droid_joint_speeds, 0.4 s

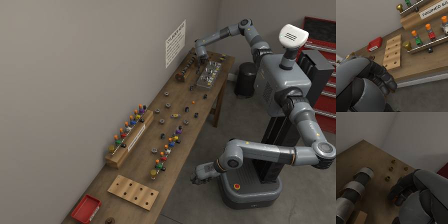R joints 1 103 -30 90 -115 81 -45, 345 -648 28, 7 -15 -99, -59 -80 8, 44, tips 16 17 123, 26 78 124, 6 78 124, -13 40 66. L joints 4 93 -6 108 81 -52 19, 560 464 161, 0 0 -100, -100 7 0, 41, tips 17 -18 124, 26 -75 124, 6 -76 125, -13 -40 67. Torso joints 664. Base. Camera 770 1046 1194, -6 -71 -71, -100 9 0

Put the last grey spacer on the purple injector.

[-0.09, 0.28, 0.00, 0.15, 0.19, -0.27, -0.28, 0.81, 0.003, 0.045, -0.006, -0.002, -0.023, -0.001, 0.000, -0.021, -0.004, 0.000, 0.000, -0.008, -0.01, 0.00, 0.01, 0.00, 0.01, 0.01, -0.01, 0.57, 0.000, 0.000, 0.000, 0.000, 0.000, 0.000, 0.000, 0.000, 0.000, 0.000, 0.000, 0.000, 0.000, 0.000, 0.000, 0.000]
